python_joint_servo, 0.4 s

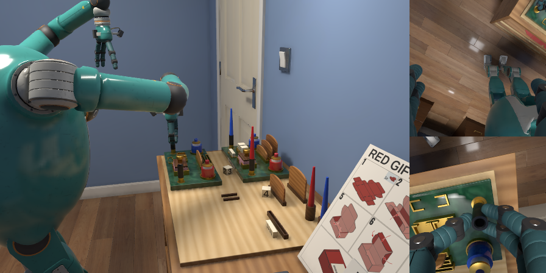R joints 82 19 -64 69 74 -92 10, 499 23 87, 0 0 -100, 59 81 0, 7, tips 0 -13 145, 12 13 146, -12 11 146. L joints 97 79 -50 112 -63 112 -27, 358 253 383, 0 -1 -100, 0 -100 1, 126, tips 0 75 145, 12 -74 147, -12 -74 147. Torso joints 485. Base. Camera -181 -1047 507, 59 75 -31, 78 -62 -3
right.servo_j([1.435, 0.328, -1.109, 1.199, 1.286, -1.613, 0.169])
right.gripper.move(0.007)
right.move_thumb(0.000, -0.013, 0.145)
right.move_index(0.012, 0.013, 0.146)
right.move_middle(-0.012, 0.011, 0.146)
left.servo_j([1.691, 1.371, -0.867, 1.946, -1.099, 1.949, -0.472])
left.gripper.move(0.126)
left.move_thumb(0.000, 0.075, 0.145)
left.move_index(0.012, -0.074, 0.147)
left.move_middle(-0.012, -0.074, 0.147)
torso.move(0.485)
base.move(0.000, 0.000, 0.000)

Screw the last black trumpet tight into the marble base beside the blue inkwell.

right.servo_j([1.406, 0.308, -1.051, 1.208, 1.226, -1.649, 1.055])
right.gripper.move(0.000)
right.move_thumb(0.000, 0.000, 0.139)
right.move_index(0.012, 0.002, 0.142)
right.move_middle(-0.012, 0.002, 0.142)
left.servo_j([1.691, 1.372, -0.866, 1.947, -1.098, 1.949, -0.473])
